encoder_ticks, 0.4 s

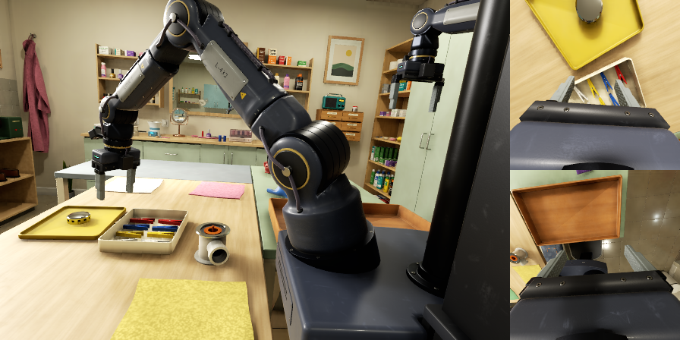R joints -13 11 10 83 -20 94 24, 410 -174 1232, 0 0 -100, 0 -100 0, 110. L joints 47 32 -14 76 -4 48 3, 339 663 942, 7 11 -99, 86 -50 0, 76. Torso joints 564. Base. Camera -385 312 1184, 98 -4 -21, -3 -100 7
1895,2174,2167,2990,1817,3122,2318,110,2582,2409,1884,2917,2004,2596,2087,76,564,0,0,2048

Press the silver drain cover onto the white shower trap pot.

1895,2174,2167,2990,1817,3123,2319,110,2656,2585,1905,2567,2043,2725,2039,76,564,0,0,2048
